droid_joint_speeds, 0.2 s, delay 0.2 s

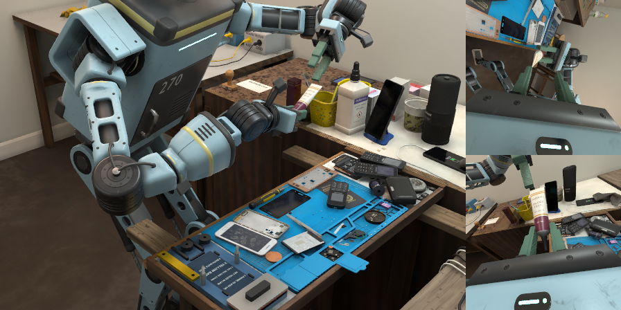R joints 76 42 -60 122 -91 32 -22, 442 15 983, 15 96 -24, 99 -16 -4, 25. L joints 97 52 -55 114 119 -68 -126, 446 108 1065, -7 -81 -58, -1 -58 82, 45. Torso joints 399. Base. Camera 945 -1145 1535, -45 76 -47, 86 51 0

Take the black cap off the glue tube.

[0.03, -0.07, 0.00, 0.01, -0.04, -0.02, 0.02, 0.80, 0.00, -0.01, -0.01, 0.02, -0.02, 0.01, 0.02, 0.59, 0.000, 0.000, 0.000, 0.00]
